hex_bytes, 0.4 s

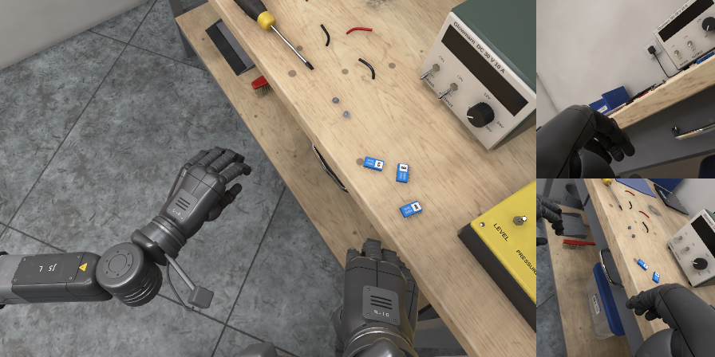R 83 532 51, 0 100 0, 24 0 97, 96, tips 15 -12 123, 21 106 124, 4 106 125, -13 107 122, -28 104 102. L -68 637 252, 47 69 55, -34 72 -61, 22, tips 16 -31 123, 21 -66 124, 4 -69 125, -12 -72 122, -28 -74 109. Camera 1482, -3 93 37, 100 3 0

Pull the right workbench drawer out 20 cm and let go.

800800800800800800000800800800800800800800800800800800800800800800A9F84FA83B3590C96AA558038198018007E4804800800800800800800800800800
